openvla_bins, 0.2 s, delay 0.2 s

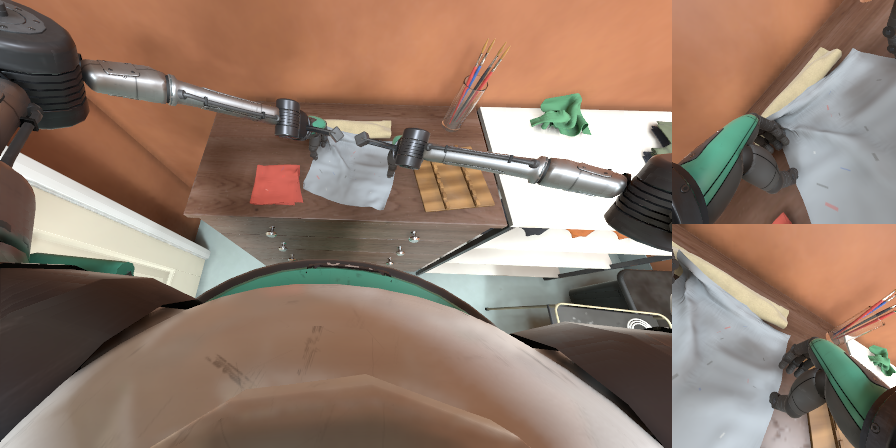R 162 -166 648, 0 38 93, 30 -88 36, 38, tips 15 20 124, 21 73 125, 4 73 125, -12 74 121, -28 76 109. L -53 -224 676, 0 39 92, -32 87 -37, 38, tips 15 -20 124, 21 -73 125, 4 -73 126, -13 -74 122, -28 -76 109. Base. Head 6 66. Camera 720, 0 -38 -92

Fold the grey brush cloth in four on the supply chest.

127 130 133 128 128 128 102 128 128 128 128 128 128 128 128 128 128 128 128 128 128 128 127 130 132 128 128 128 99 128 128 128 128 128 128 128 128 128 128 128 128 128 128 128 128 128 128 128 128
